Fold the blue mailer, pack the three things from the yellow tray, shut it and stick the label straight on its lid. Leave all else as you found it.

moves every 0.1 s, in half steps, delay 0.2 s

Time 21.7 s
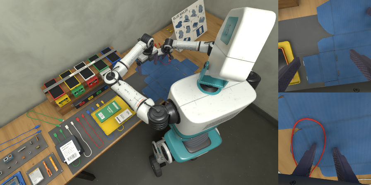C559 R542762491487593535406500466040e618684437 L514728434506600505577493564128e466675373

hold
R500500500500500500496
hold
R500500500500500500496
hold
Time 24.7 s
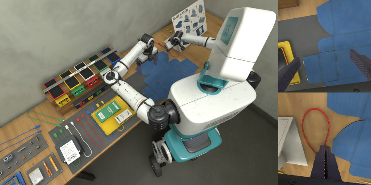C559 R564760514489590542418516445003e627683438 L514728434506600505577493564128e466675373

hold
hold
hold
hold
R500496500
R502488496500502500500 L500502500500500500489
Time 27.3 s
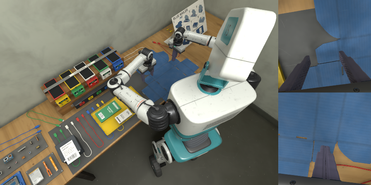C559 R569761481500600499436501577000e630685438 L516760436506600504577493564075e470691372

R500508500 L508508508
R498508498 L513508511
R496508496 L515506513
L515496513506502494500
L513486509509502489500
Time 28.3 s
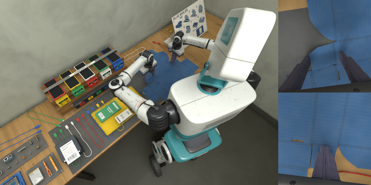C559 R569764481500600500436500577000e630685438 L518758438509599508576488563076e469690371

L532466526507500490500
L540472532507502490500
L546480535509502487500
L552494541509500487500
L550502539509502487484
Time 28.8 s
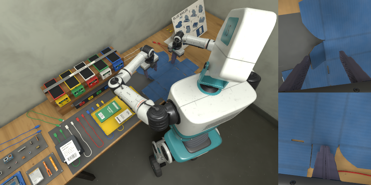C559 R569764481500600501436500577000e630685438 L524747443515598513575480563076e471687374

L517496511509502479500
L473484476508504471476
L445488453508506461500
L435500448508508457482
L439528451506512458500
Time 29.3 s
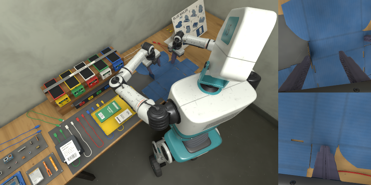C559 R569764481500600500436500577000e630685438 L526742445531593519572464559054e464690366

R498508496 L450548461506512462493
L479558483502510472500
L508556508499510482480
L532548526
L536538532498502498480
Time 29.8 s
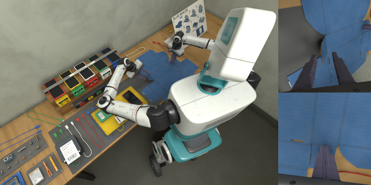C559 R569764481500600500436500577000e630685438 L515752435561577518561439551030e458701351

L523522521
hold
L504514504
hold
hold
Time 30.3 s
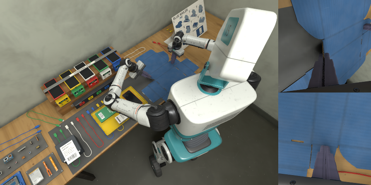C559 R569764480500600501436500577000e630685438 L520757440564575516561438550002e463703356

R512462493498500504500
R529418488497498510517 L504512504502498502500
R560408496493498524500 L502508502509500510500
R580430501488498539533 L502504502517502519500
R581448509483508547500 L500500504528502528500
R567458516475520548525 L498498506536504532500
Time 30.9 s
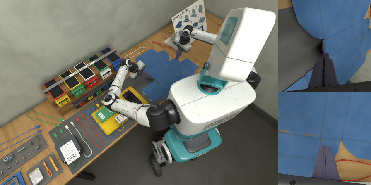C559 R580747479483598496436492576017e651681436 L521757441561577520564438545002e461703354

R537472520468532536500 L496498506542504536500
R510482525463542526509 L498496504544506537500
R494488526461548518500 L498496502548506537500
R490492527461548514509 L500496500548506539500
R488492527461548514500 L502496498550506539500
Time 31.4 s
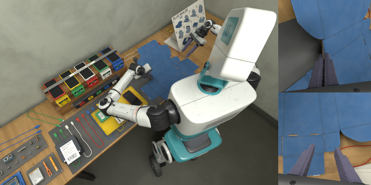C559 R589740485449584481466501594051e661683432 L521754442539578548582447520002e456701345

R488492527465546514500 L502496500546508535500
R493494516479530509500 L502496500534506526500
R496498506 L502496500519504515500
L500498498513502509500
L500500498510502507500
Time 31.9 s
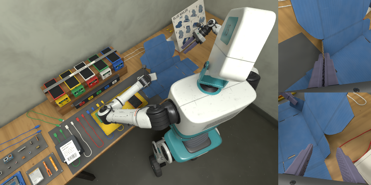C559 R587738490435573480496523597060e657685433 L522752441523565572594465501002e456707337

L500500500511502509500
L500500500511502509500
L506500500510502507500
L518494503512506507500e540558470
L512494501512504507500e580604437
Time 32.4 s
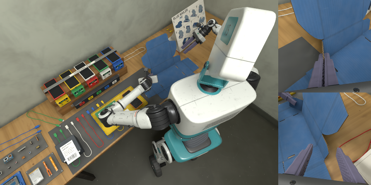C559 R586738490435574480496523597060e657685433 L523752441520560578596471497002e457710334

L502496502512502507500e627630416
L494500498515500509500e671628410
L490506497517498509500e690602419
L488510495517496511500e671562436
R500500500 L492506496517498511500e620530457
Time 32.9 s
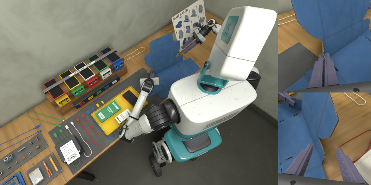C559 R586738490435574480496523597060e657685433 L524751441520552583597478491002e492739316

R479520481498492502500 Le563510476
R451548455496480504490 L500502500504500504500
R434564442496468506500
R435564444494458508469
R449548455494460508500
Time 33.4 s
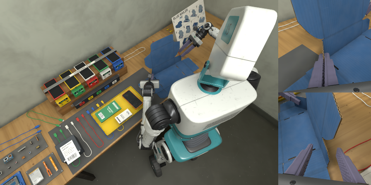C559 R578746482437571470482524595060e651689434 L523752440516547587598484490002e508743310

R464532468496470506500 L500500502
R477524479498478504500
R483518483498484504500e394486498
R489508489e428490496
hold
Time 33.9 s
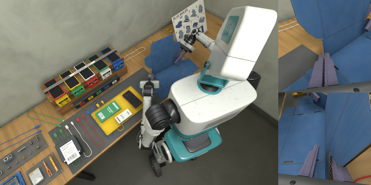C559 R568755473443565450455526586029e621690436 L523752441516547587598484490002e508743310

hold
R502500500500500498500
R502502500500500500479
R500504500504498502500e530512500 L502504498504500502500e515502489
R498506496506496504483e562522500 L502508496508500506500e531502478
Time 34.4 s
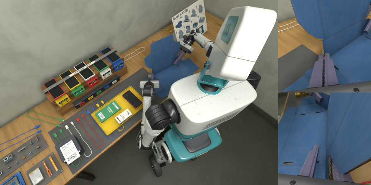C559 R568756472444565450454526585029e618689436 L523752440516547587598484490002e508743310

R498504494508496506500 L504510496510500505500e533500474
R496504492506496506511 L502512494510498505500e525500477
R494504494506496506500 L502512494508498506500e519498479
R496506494506496506500 L502512494508500506500e513498479
R498504496504496504500 L502512496
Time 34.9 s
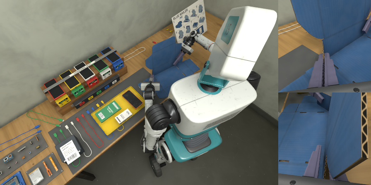C559 R567757471443566452450518585018e630694435 L524754439514540591599489490002e515743305

hold
hold
R500500500500500500482
hold
hold
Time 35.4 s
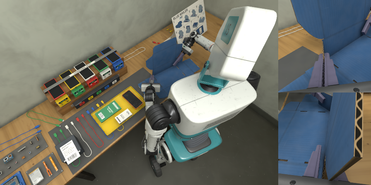C559 R567757470443566452448516584018e632694435 L524754439513537592599491489002e516743303

hold
hold
L500510498498500502500
hold
hold
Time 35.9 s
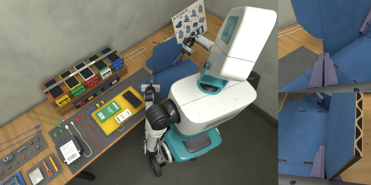C559 R567757471442566453449515585003e633694435 L524754439513538592599491489002e516743303

L500510498498500500533
hold
hold
hold
hold
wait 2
